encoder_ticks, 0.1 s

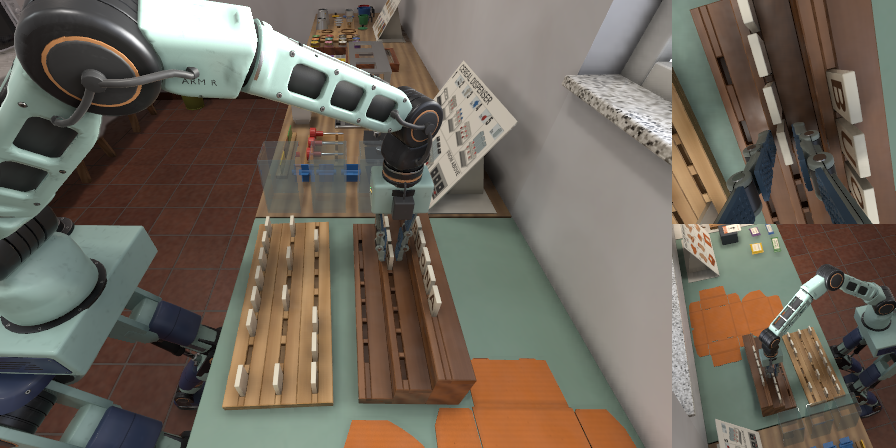R joints 4 46 28 77 -23 63 -64, 606 137 102, 1 0 -100, 100 2 1, 22. Torso joints 268. Base. Camera 518 -292 580, -3 72 -69, 100 3 -2
2091,2568,2371,2921,1791,2762,1323,22,268,0,0,2048

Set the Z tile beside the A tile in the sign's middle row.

2097,2545,2378,2916,1801,2789,1317,22,269,0,0,2048
